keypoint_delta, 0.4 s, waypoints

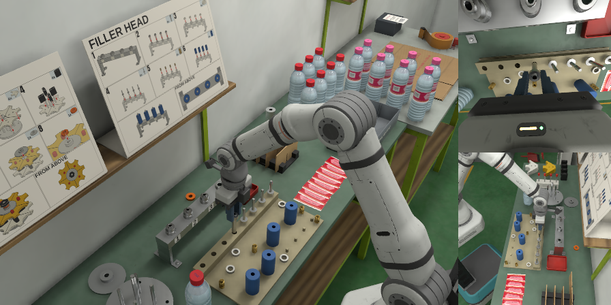R 4 971 921, 0 100 0, 59 0 80, 24. Base. Camera 1084, -1 63 78, 100 1 0

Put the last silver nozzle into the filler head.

R480433563515499518486499480 B500500500
